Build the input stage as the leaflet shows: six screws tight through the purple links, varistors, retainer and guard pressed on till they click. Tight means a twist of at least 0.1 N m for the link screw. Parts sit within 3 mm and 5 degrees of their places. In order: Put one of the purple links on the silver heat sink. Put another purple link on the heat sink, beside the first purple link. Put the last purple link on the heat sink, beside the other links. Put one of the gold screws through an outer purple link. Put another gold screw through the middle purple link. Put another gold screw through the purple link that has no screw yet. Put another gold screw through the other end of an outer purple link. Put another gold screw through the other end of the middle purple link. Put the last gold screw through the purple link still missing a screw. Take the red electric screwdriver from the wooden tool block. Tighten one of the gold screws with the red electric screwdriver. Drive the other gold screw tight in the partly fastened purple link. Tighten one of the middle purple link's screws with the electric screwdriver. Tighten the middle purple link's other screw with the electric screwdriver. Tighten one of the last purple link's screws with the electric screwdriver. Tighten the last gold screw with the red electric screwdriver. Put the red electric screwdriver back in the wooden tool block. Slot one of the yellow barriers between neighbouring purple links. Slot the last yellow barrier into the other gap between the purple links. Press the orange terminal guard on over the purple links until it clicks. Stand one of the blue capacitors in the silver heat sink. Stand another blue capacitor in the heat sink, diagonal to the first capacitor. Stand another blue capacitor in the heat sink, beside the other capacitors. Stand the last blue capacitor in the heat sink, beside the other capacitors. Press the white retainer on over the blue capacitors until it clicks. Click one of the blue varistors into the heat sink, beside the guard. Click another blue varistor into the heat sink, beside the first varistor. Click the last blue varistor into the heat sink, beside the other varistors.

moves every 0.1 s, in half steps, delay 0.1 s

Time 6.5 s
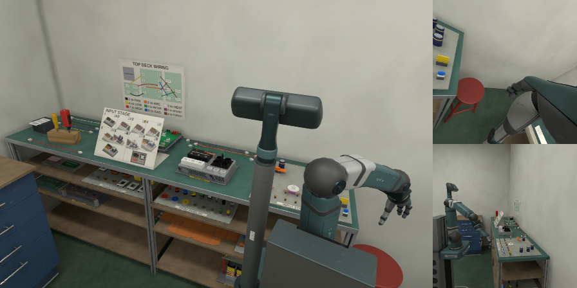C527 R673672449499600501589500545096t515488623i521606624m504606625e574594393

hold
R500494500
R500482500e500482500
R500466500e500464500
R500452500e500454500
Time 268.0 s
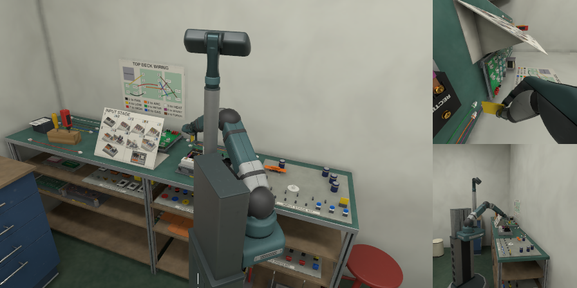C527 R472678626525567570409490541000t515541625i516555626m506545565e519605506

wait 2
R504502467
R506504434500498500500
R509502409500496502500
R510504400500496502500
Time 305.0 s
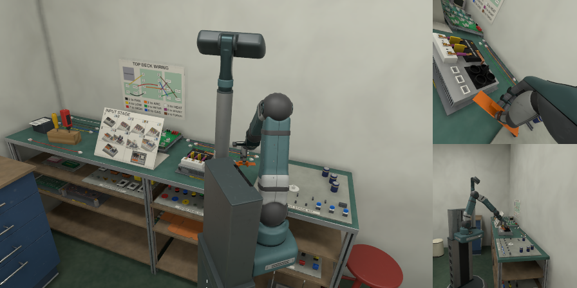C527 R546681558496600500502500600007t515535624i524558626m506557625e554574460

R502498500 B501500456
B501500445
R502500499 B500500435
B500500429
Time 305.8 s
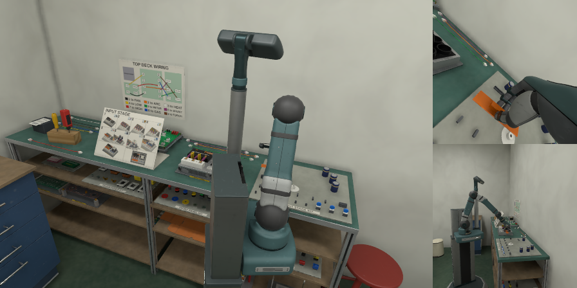C527 R590681549496600502536500593007t515535624i524558626m506557625e564574453

B501500421
B502500427
B502501434
B501501443
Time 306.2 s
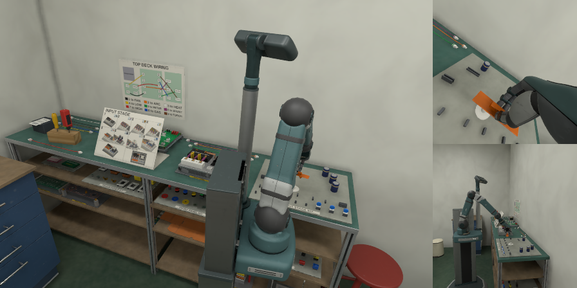C527 R614681535496600502555500583007t515535624i524557626m506557625e569574447

B501501453
B501501466
R500500500 B501501479
R499500502
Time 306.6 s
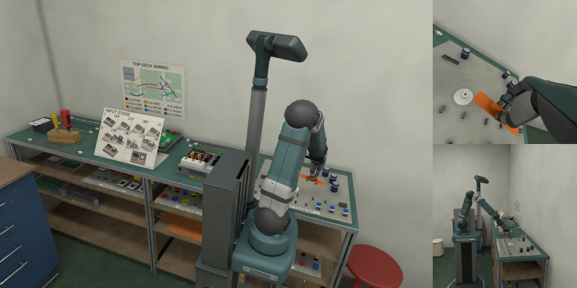C527 R627681525497600503565500576007t515535624i524557626m506557625e571574444

B496501499
B487501501
B477501503
B468500508
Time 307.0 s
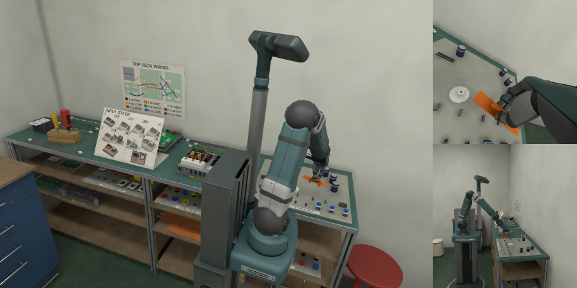C527 R627681524496600503567500574007t515535624i524557626m506557625e567574445

B459500510
B451499509
B444499509
B438499508
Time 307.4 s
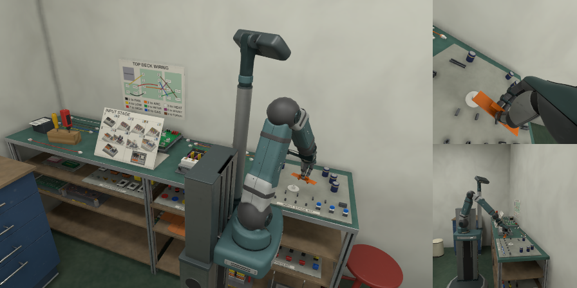C527 R610681531497600503567500574007t515535624i524557626m506557625e549574453

B433498506
B429498505
B426498503
B425498501
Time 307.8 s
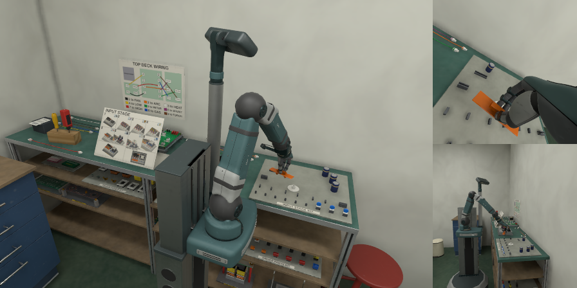C527 R584681542497600503567500575007t515535624i524557626m506557625e522574463

B426498501
B427498499
B429499497
B433499496
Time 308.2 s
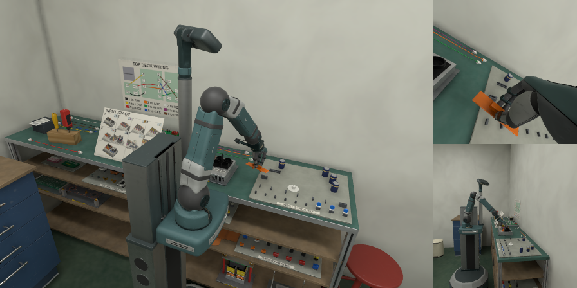C527 R555681553497600503566500575007t515535624i524557626m506557625e494574474

B438499497
B444499498
B450499497
B458499497
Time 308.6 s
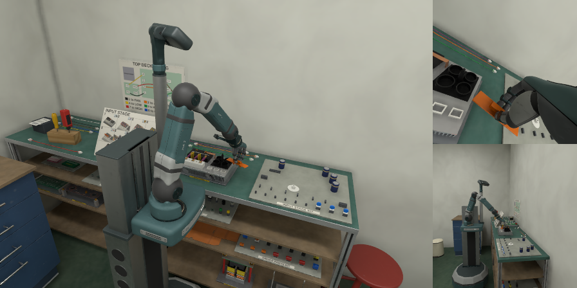C527 R532681561497600503566500575007t515535624i524557626m506557625e473574482

B467499497
B476499497
B486499497
hold
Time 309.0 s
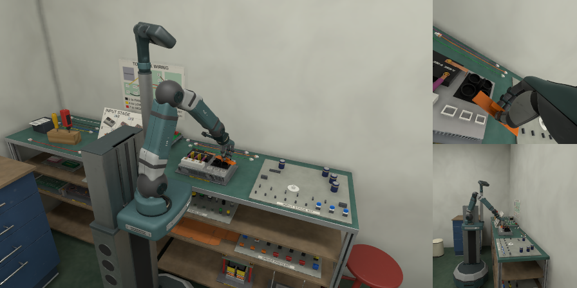C527 R521681566497600503567500574007t515535624i524557626m506557625e463574486

hold
hold
hold
hold
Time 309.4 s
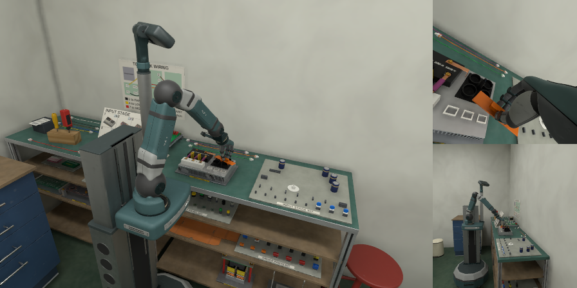C527 R521681565497600503567500574007t515535624i524557626m506557625e463574486

hold
hold
B500500500
hold
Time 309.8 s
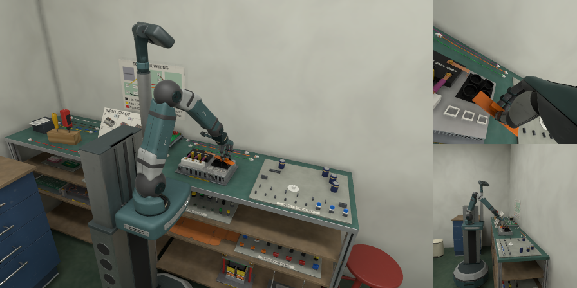C527 R521681566497600503567500574007t515535624i524557626m506557625e463574486

hold
R469492512500492500500
R436486528500484500500t502510497i498493497m500496498
R410484536500478500500
R400488539500476500500
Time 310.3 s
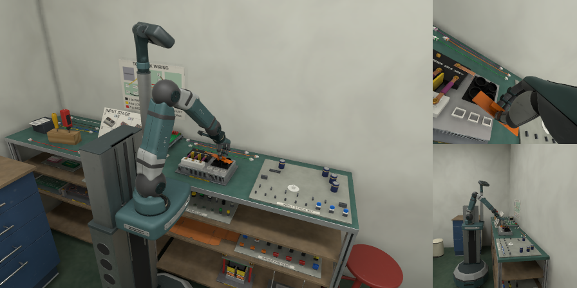C527 R513679569497600503562500579007t515535624i523557625m507557625e459573485

R396494541502476501500
R394500544502476501500
R394512544502474501500
R398524542502476501500
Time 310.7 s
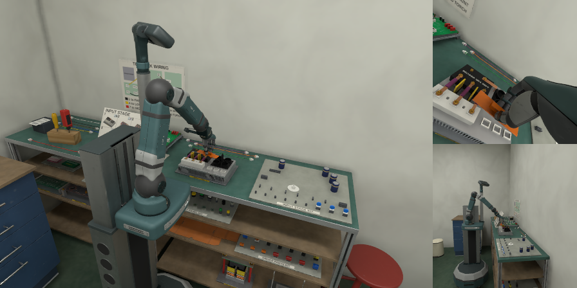C527 R493678577496600503547499588007t515535624i523557625m507557625e455572485

R415534532502480501500
R436538523500486500500
R463538513499492502500
R483532507
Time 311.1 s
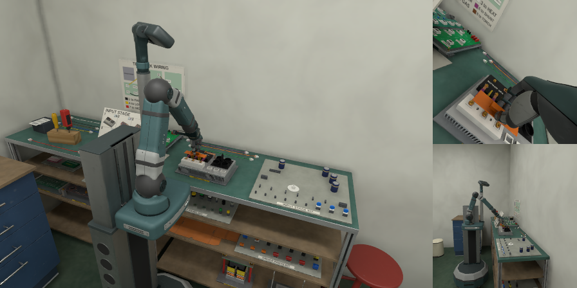C527 R479685583496600502536499593007t515535624i523557625m507557625e454574491

R493520503502500501500
hold
R498500499
hold
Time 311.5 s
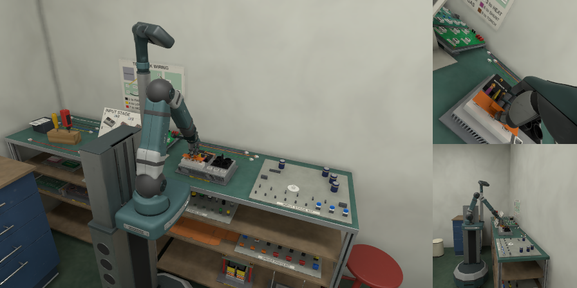C527 R477688583496600503535499594007t515535624i523557625m507557625e455575493

Rt501510497i499494498
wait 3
R500500500497500500500
R500500500496502502500
R502500501496502502500
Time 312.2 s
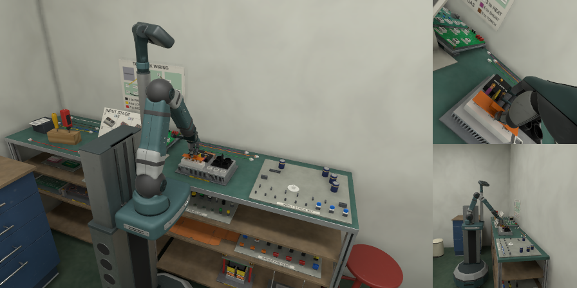C527 R477688583495600501535500594007t515535624i523557625m507557625e455575493

R500502500
R500508500
R500512500
hold
